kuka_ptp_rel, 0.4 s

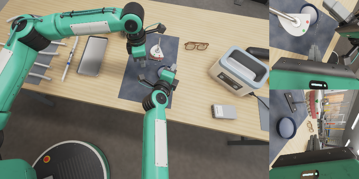R joints 97 -6 -100 57 -145 28 -26, 821 249 926, 78 56 -27, 14 26 96, 1. L joints 107 47 -93 75 109 -88 7, 704 317 929, 11 -27 -95, -39 -90 21, 0. Torso joints 411. Camera 527 34 1461, 17 33 -93, 91 -41 2

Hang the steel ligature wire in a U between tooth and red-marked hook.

R: PTP_REL {A1 0.06, A2 -1.46, A3 -0.46, A4 -3.31, A5 1.85, A6 -2.30, A7 -1.80}
R: GRIP(3.8)
L: PTP_REL {A1 -0.52, A2 -0.01, A3 0.87, A4 -0.70, A5 -0.21, A6 0.56, A7 -4.31}
L: GRIP(0.0)
